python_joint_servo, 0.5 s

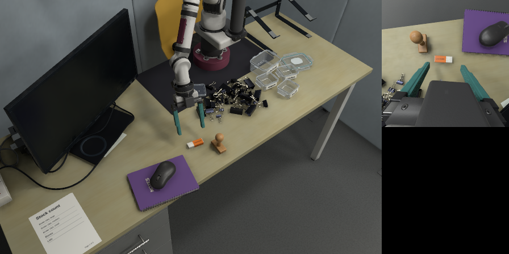R joints -35 40 104 36 27 -86, 359 327 71, 10 39 -91, 97 -24 1, 80. Camera 840 975 1037, -38 -52 -77, -80 60 0
arm.servo_j([-0.607, 0.705, 1.807, 0.623, 0.463, -1.492])
arm.gripper.move(0.080)

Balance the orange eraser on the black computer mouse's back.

arm.servo_j([-0.605, 0.727, 1.807, 0.677, 0.461, -1.577])
